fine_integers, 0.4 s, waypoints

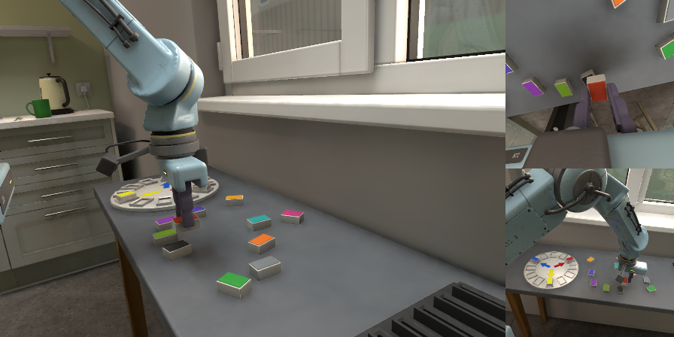R 444 -444 66, 0 -1 -100, -8 -100 1, 23. Camera 299 -921 245, 48 85 -24, 86 -51 -7
44431,-44424,6587,31339,-1210,-20,2310

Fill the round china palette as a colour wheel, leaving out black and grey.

46724,-38898,6591,30791,-5999,-144,2000
